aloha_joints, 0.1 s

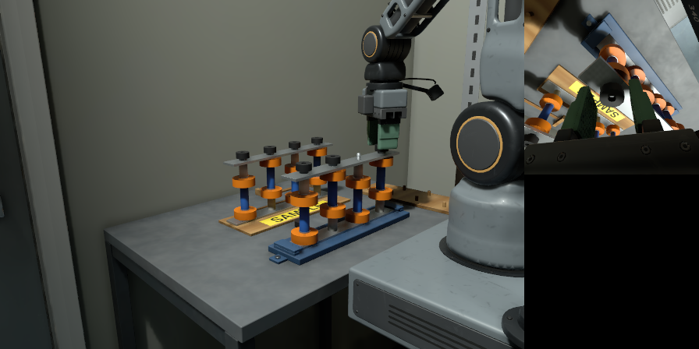R joints 20 -7 133 0 54 101, 333 -100 1027, 0 0 -100, -86 51 0, 40. Torso joints 506. Base. Camera -170 634 1182, 75 -62 -25, -64 -77 -3
[0.348, -0.125, 2.328, -0.002, 0.935, 1.765, 0.42, 0.506, 0.000, 0.000, 0.000]

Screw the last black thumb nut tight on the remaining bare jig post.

[0.345, -0.187, 2.260, -0.002, 1.065, 1.768, 0.42, 0.506, 0.000, 0.000, 0.000]
